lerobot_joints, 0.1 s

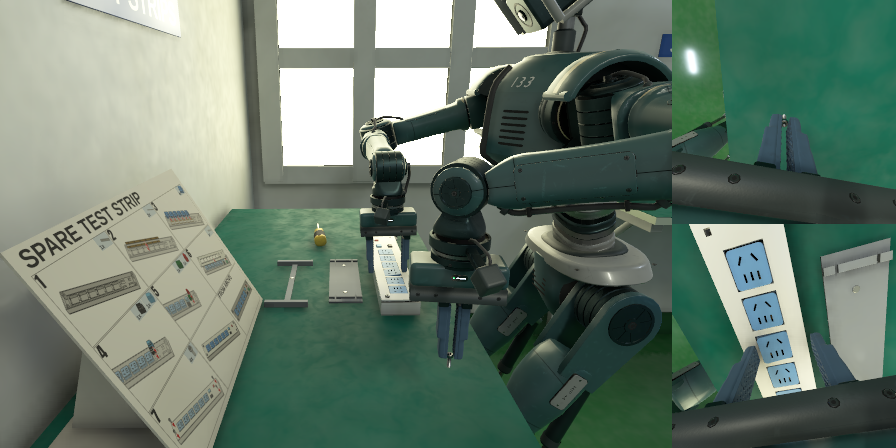R joints 74 10 -94 101 -105 86 2, 350 37 46, -3 0 -100, 100 0 -3, 58. L joints 73 93 -88 124 -97 77 114, 310 400 87, 0 -1 -100, 99 -13 0, 8. Torso joints 387. Base. Camera 453 887 402, 0 -96 -30, -100 0 0
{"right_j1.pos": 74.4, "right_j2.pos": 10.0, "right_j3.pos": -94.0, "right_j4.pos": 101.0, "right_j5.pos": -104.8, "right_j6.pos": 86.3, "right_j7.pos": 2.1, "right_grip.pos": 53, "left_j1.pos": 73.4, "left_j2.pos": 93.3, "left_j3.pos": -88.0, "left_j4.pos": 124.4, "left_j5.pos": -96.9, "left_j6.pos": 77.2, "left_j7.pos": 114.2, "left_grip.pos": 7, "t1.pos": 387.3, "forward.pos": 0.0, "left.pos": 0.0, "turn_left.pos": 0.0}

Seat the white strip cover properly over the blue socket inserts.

{"right_j1.pos": 74.5, "right_j2.pos": 10.0, "right_j3.pos": -93.4, "right_j4.pos": 100.5, "right_j5.pos": -103.5, "right_j6.pos": 86.7, "right_j7.pos": 1.3, "right_grip.pos": 53, "left_j1.pos": 73.4, "left_j2.pos": 93.3, "left_j3.pos": -88.0, "left_j4.pos": 124.4, "left_j5.pos": -96.9, "left_j6.pos": 77.2, "left_j7.pos": 114.2, "left_grip.pos": 0, "t1.pos": 387.3, "forward.pos": -0.1, "left.pos": 0.0, "turn_left.pos": 0.0}
